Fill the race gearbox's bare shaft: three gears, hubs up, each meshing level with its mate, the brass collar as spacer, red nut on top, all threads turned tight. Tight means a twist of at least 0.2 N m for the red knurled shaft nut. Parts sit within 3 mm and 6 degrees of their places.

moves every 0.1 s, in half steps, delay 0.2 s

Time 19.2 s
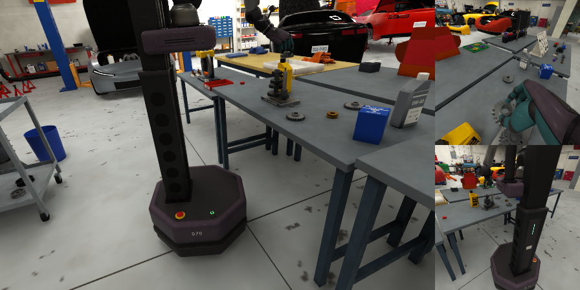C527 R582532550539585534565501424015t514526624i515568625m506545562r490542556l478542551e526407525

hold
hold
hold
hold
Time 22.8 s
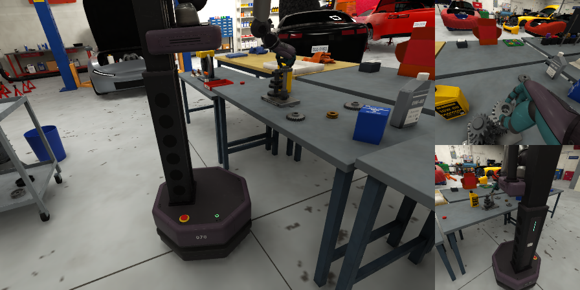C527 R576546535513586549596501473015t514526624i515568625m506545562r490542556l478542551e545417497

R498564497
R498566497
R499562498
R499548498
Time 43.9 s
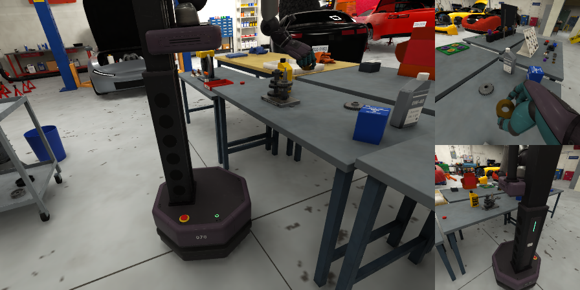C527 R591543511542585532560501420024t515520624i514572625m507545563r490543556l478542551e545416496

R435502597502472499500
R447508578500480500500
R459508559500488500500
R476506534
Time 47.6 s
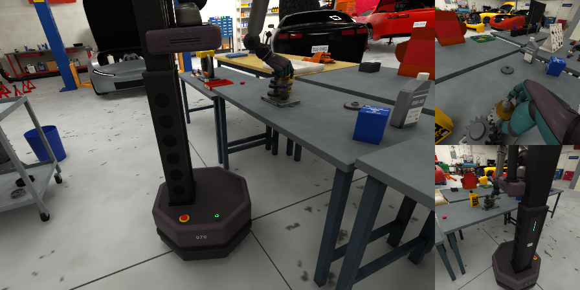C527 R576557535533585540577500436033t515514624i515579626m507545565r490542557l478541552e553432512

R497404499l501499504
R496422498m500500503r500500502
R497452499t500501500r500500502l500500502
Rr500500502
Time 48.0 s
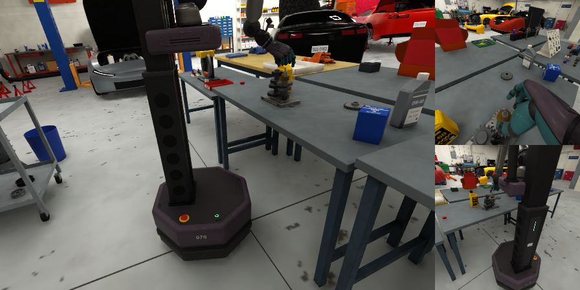C527 R576543535533585540577500436035t515512624i515581626m507543573r490540562l479539558e545418509

Rr500500502l500500501
Rr500500502
Rr500500502
hold
hold
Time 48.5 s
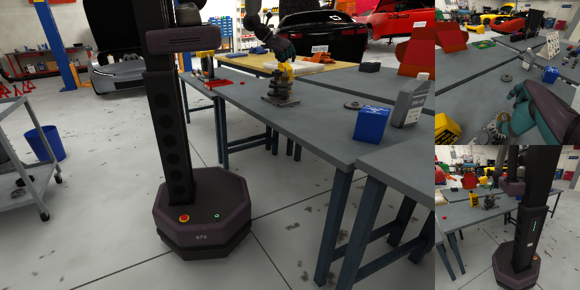C527 R576539535533585540577500436034t515513624i515581626m507543574r490540565l479539559e540412507

hold
R498500497
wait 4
R499498498t500497501i501503501m499500505
Rt500490501i504512501m499505523
Rt500481500i505519500m498528544
Rt500479498i506519498m499552543
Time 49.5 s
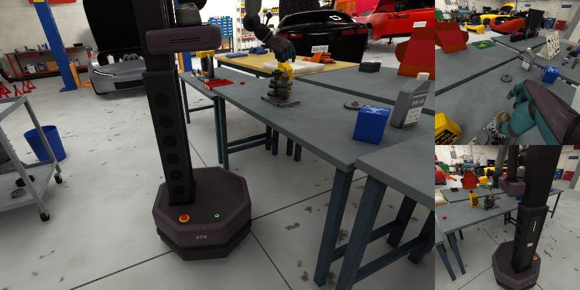C527 R576539535533585540577500436037t515511625i515584626m506543577r490540566l479539559e540412507

Ri506512498m500551526
Rm503534506
Rm502518500
hold
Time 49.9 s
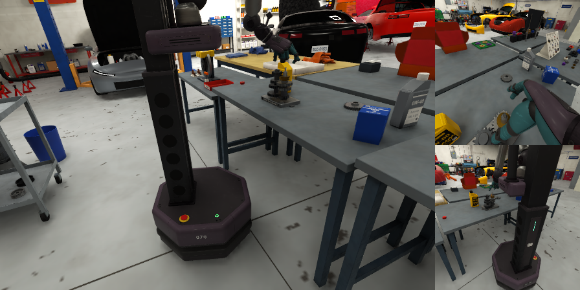C527 R576539535533585540577500436095t515489623i523604625m505594626r490540566l479539559e540412507

R502498496t500504501i500495500m500492500
R519498488497498502500t500515501i500489500m500488500
R541498479493496504500t500515501m500488500
R572500465489492505500t500512500i500494499m500488500
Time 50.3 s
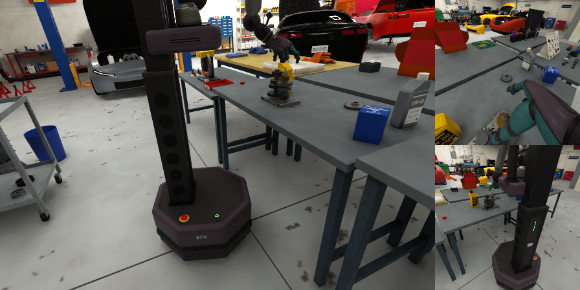C527 R576539534533585540577500436094t515491624i523599626m506600625r490540566l479539559e540412507

R595504455485488507500t500511500i500491499m500488500
R611514448482484509500t500512500i500488500m500488500
R617524446480482510500t500512500i500489500m500488500
R616538447479480511500t500509500i500489500m500495500
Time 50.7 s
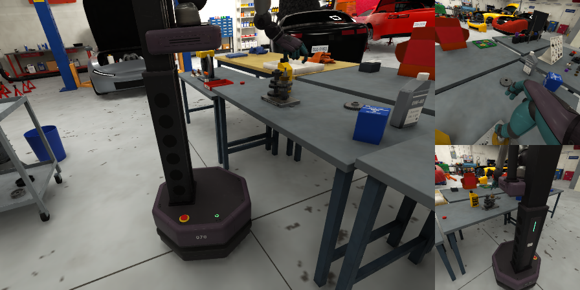C527 R588540529528589536580499440062t515509625i523587625m506584625r490540566l479539559e540411504

R612550449477480512500t500502500i500495500m500495500
R607560453477480512500t500502500i500496500
R605564454477480512500
R604566455476480510500t501508498i500496499m500496499r500500498l500500498
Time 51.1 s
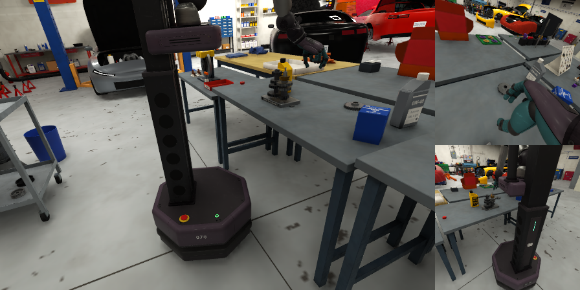C527 R607547520518594527586498450043t515518625i523576626m506575625r490540566l479539559e544416503

R604566455476480510500t500503500i500498500m500498500r499500500l501500500
R604568455476480510500t500499500i501500500m500501500r500500501l500500501
R604568455477480509500r500500501
R602570456477480509500t500498500i500501500
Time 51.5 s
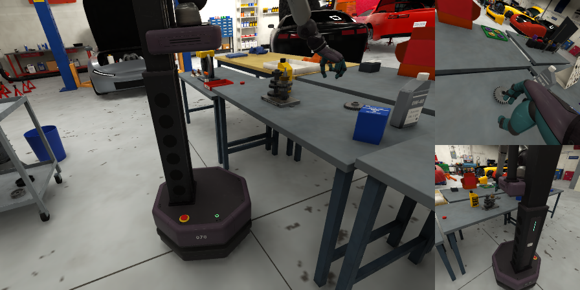C527 R624558513509598516592498460035t515522624i523573625m506572625r490540565l479539559e551428508

R597570459479482508500
R583568467484484508500
R566566473489490505500
R547560480492494503500
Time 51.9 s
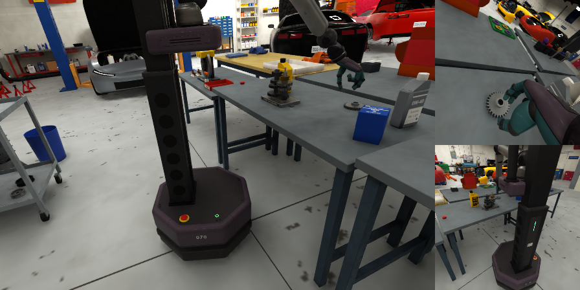C527 R641570505502600504596500471039t515520624i524574625m506574625r490540566l478539560e557448519

R530554484
R518536491
hold
hold
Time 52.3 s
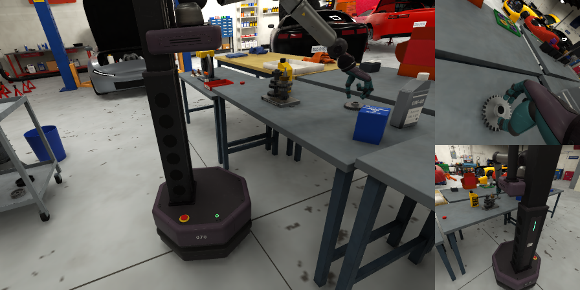C527 R649581502499600500597501475039t515520624i524574625m506574625r490540566l478539560e559467523

hold
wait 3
R496508498
R493518497502500499500
R493524497
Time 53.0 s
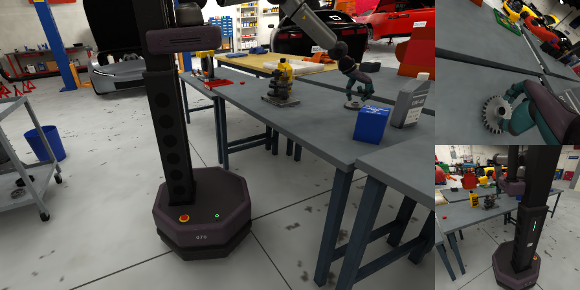C527 R649582501500600499597500475039t515520624i524574625m506574625r490540566l478539560e559470522

R495524496t500505500i500495500m500495500
R496516498
R497510499t500505500i500495500m500495500
Rt500504500i500495500m500495500
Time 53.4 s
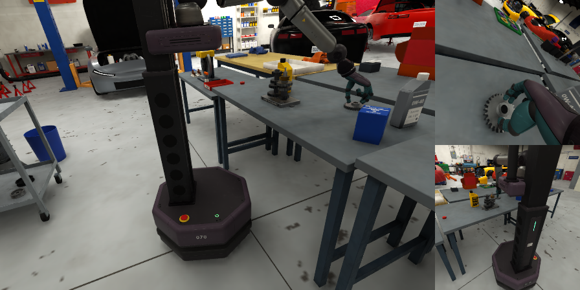C527 R649585501500600500597500475037t515521624i524573625m506573625r490540566l478539560e559472521

Rt500504500i500495500m500495500
Rt500499500i500499500m500499500
Rt501513497i499494498m500495498r500500499l501500499
Rt502526492i498488496m500489495r500500497l501500497
Rt504535486i498483494m499484493
Rt504533487m499484493r500500497l501500497
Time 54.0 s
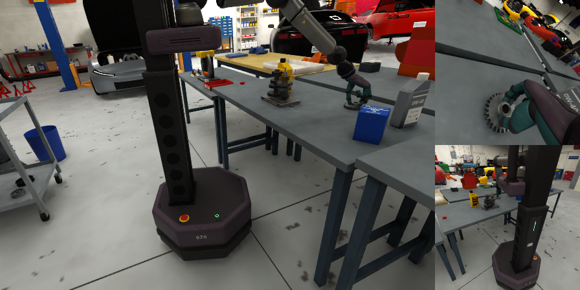C527 R649587501500600500597500475028t515525624i524567626m506568625r490540566l479539560e559473521

Rt503533487i498482494m499483493r500500497l500500498
R498500497r500500497l500500498
Rr500500497l500500498
R498496497
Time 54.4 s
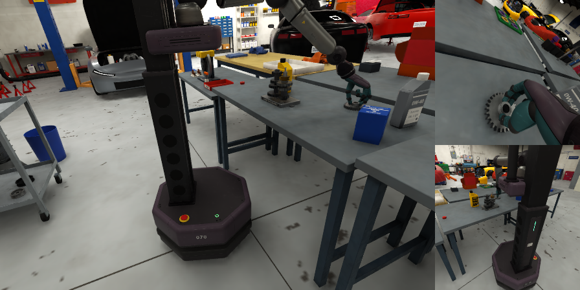C527 R649587501500600500597500475024t515528624i524567625m506567625r490540562l479539556e559474521

R498486497r500501497l500501498
R496466498
R497440499l500501498
R485412507501498497500i497485495m500481492r499501498l500501498
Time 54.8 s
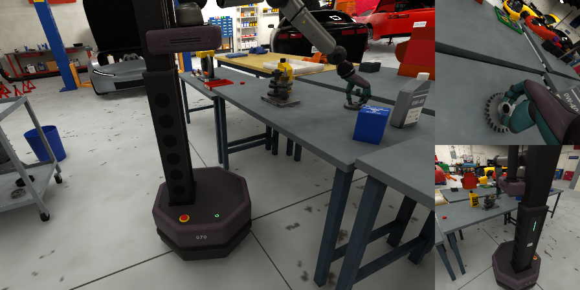C527 R648586501500600500597500475024t515528624i525566625m505567625r490541558l479540553e559473521

R458404516500494500500t502517492i498492498m500488496
R431402529500490500500i498490497m500494499r500501499l500501499
R426420532501488502500t499488507i501503503m501505506r500499510l501498508
R445450522t499490507i501502503m501503505
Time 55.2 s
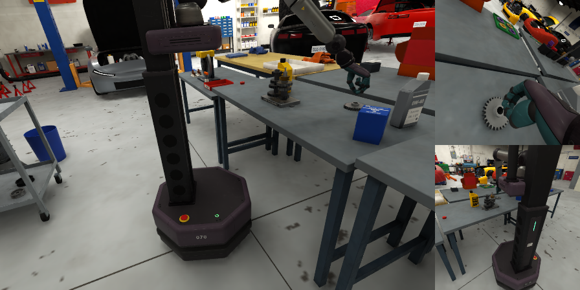C527 R645573503501600500597499476000t516549618i522556623m505552620r490542556l478541551e559460521

Rt499493505i501501502m501501503
R491494501t500502501i501496500m500496500
Rt500504500i500494500m500495500
R497498499500500500500i500495500
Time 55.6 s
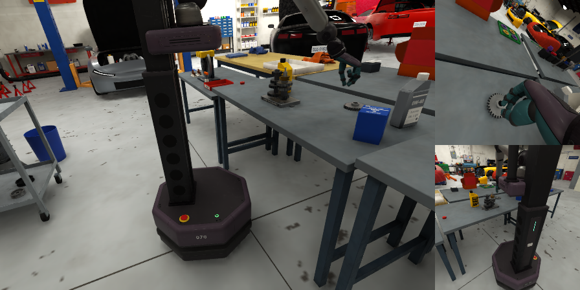C527 R637565506500600500598500481002t515539625i523557626m506555625r490540566l479539559e556443517

Rt500507498i499497499m500498499r500500499
Rt502521492i498491496m499491495r500500497l500500498
Rt502520492i498491496m499493496r500500498
Rt501511496i499502501m499491493r500500498
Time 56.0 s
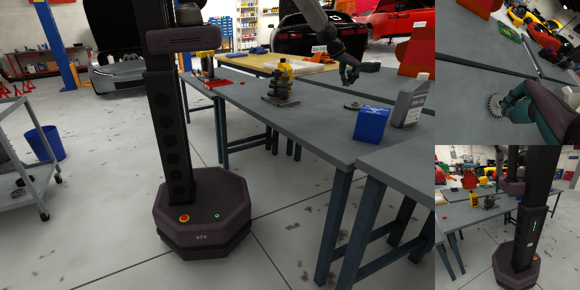C527 R637565507500600500598500481000t515543624i523552625m506551625r490540566l479539559e556443517

Rt500485503i499523504m499487479
Rt498463503i495541502m499489462r500500501
Rt496449500i495544498m500496461r500500502l500500501
Rt500459498i494530495m501505472l500500502
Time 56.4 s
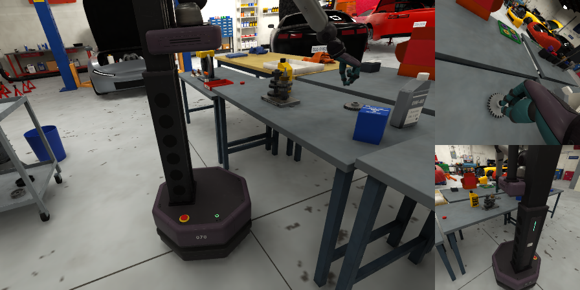C527 R637565507500600500598500481000t517540625i523565628m505541611r490540563l479539557e556443517

Rt501475496i495515495r500500502
Rt502488497i497506498r500500501
hold
Rt500508501i499491502
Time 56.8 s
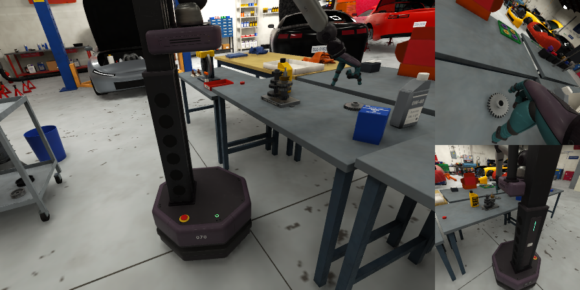C527 R637565506500600500598500481067t515491624i516604624m506543575r490540566l478539559e556443517

R501502497503508498500t500516500i500487501
R503508493507516493500t500515498i500487501
R508514490513526490500t500511493i500489493
R510520489517534485500t500512486i500487485
